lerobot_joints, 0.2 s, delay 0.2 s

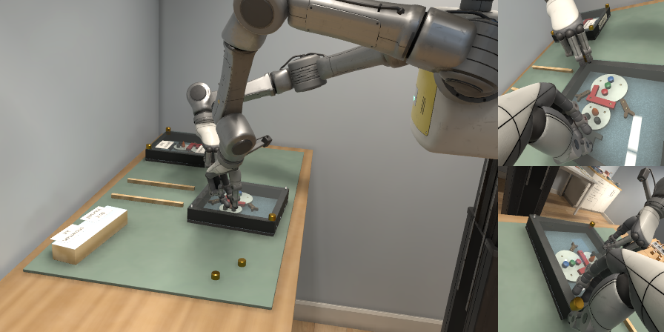R joints 55 41 -64 45 -68 85 62, 631 -249 67, 0 0 -100, -53 85 0, 22, tips 15 32 134, 26 71 135, 6 69 134, -11 44 66. L joints 106 14 -135 87 -135 3 -75, 545 -50 71, -24 -4 -97, -71 69 15, 5, tips 17 -40 135, 26 -61 135, 7 -61 135, -11 -43 71. Torso joints 811. Base. Camera 353 1172 635, 12 -93 -35, -99 -15 6
{"right_j1.pos": 54.7, "right_j2.pos": 41.4, "right_j3.pos": -63.8, "right_j4.pos": 45.0, "right_j5.pos": -67.6, "right_j6.pos": 85.4, "right_j7.pos": 62.4, "right_grip.pos": 22, "right_thumb_x.pos": 15.5, "right_thumb_y.pos": 31.6, "right_thumb_z.pos": 133.8, "right_index_x.pos": 25.9, "right_index_y.pos": 70.9, "right_index_z.pos": 135.0, "right_middle_x.pos": 6.3, "right_middle_y.pos": 69.5, "right_middle_z.pos": 134.4, "right_ring_x.pos": -10.5, "right_ring_y.pos": 44.4, "right_ring_z.pos": 65.6, "left_j1.pos": 105.7, "left_j2.pos": 13.7, "left_j3.pos": -134.8, "left_j4.pos": 87.3, "left_j5.pos": -134.9, "left_j6.pos": 3.0, "left_j7.pos": -74.5, "left_grip.pos": 5, "left_thumb_x.pos": 16.7, "left_thumb_y.pos": -39.8, "left_thumb_z.pos": 134.7, "left_index_x.pos": 25.7, "left_index_y.pos": -61.1, "left_index_z.pos": 134.9, "left_middle_x.pos": 6.7, "left_middle_y.pos": -61.3, "left_middle_z.pos": 135.4, "left_ring_x.pos": -10.5, "left_ring_y.pos": -43.3, "left_ring_z.pos": 71.4, "t1.pos": 810.6, "forward.pos": 0.0, "left.pos": 0.0, "turn_left.pos": 0.0}

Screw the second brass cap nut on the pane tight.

{"right_j1.pos": 54.8, "right_j2.pos": 41.3, "right_j3.pos": -63.8, "right_j4.pos": 44.6, "right_j5.pos": -67.6, "right_j6.pos": 85.5, "right_j7.pos": 62.4, "right_grip.pos": 0, "right_thumb_x.pos": 16.7, "right_thumb_y.pos": 37.4, "right_thumb_z.pos": 134.1, "right_index_x.pos": 25.3, "right_index_y.pos": 63.1, "right_index_z.pos": 135.1, "right_middle_x.pos": 6.9, "right_middle_y.pos": 61.6, "right_middle_z.pos": 135.1, "right_ring_x.pos": -10.6, "right_ring_y.pos": 43.4, "right_ring_z.pos": 71.2, "left_j1.pos": 105.1, "left_j2.pos": 13.3, "left_j3.pos": -135.1, "left_j4.pos": 86.7, "left_j5.pos": -135.0, "left_j6.pos": 2.4, "left_j7.pos": -74.4, "left_grip.pos": 13, "left_thumb_x.pos": 16.6, "left_thumb_y.pos": -39.9, "left_thumb_z.pos": 134.7, "left_index_x.pos": 26.0, "left_index_y.pos": -62.1, "left_index_z.pos": 135.3, "left_middle_x.pos": 7.8, "left_middle_y.pos": -77.4, "left_middle_z.pos": 141.3, "left_ring_x.pos": -10.6, "left_ring_y.pos": -43.3, "left_ring_z.pos": 71.5, "t1.pos": 810.0, "forward.pos": 0.0, "left.pos": 0.1, "turn_left.pos": 0.0}
